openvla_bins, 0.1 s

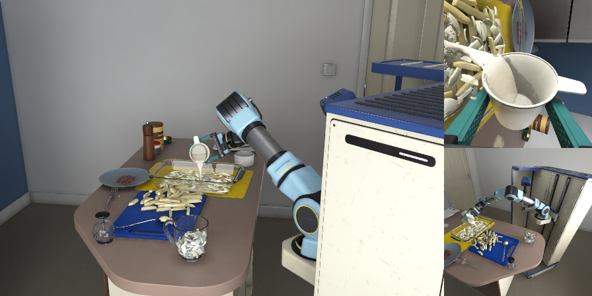R -103 21 1766, -87 33 37, -38 -92 -8, 70. Camera 1618, 0 -95 -30

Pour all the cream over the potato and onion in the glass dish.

126 128 128 133 126 126 217
